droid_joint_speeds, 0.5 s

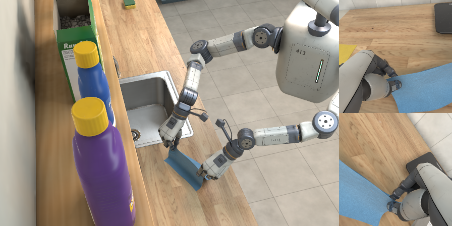R joints 19 63 -28 99 40 -59 43, 474 -361 977, 0 1 -100, 96 -27 0, 0, tips 14 36 125, 17 49 125, 6 45 63, -10 43 56, -22 42 51. L joints 64 -7 -84 53 47 -40 63, 514 -204 976, -11 -42 -90, -96 26 0, 0, tips 16 -52 123, 16 -68 125, 6 -46 65, -10 -42 57, -22 -41 51. Torso joints 707. Camera 1344 211 2183, -60 -40 -70, -52 86 -5

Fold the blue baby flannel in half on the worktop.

[0.20, -0.03, 0.01, -0.06, 0.10, -0.14, -0.13, 1.00, 0.000, 0.000, 0.000, 0.000, 0.000, 0.000, 0.000, 0.000, 0.000, 0.000, 0.000, 0.000, 0.000, 0.000, 0.000, 0.18, -0.06, -0.06, -0.12, 0.26, -0.01, -0.10, 1.00, 0.000, 0.000, 0.000, 0.000, 0.000, 0.000, 0.000, 0.001, -0.003, 0.000, 0.000, 0.000, 0.000, 0.000, 0.000, 0.001]
